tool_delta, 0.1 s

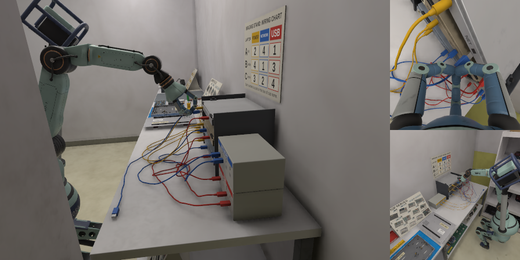R -27 234 968, 57 82 6, 47 -26 -84, 1, tips 0 -8 133, 7 4 130, -7 7 134. Base. Camera 448, -2 31 95, 100 6 0

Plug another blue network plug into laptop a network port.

R502502502500500500499t500506496i498499499m507493494 B500500500
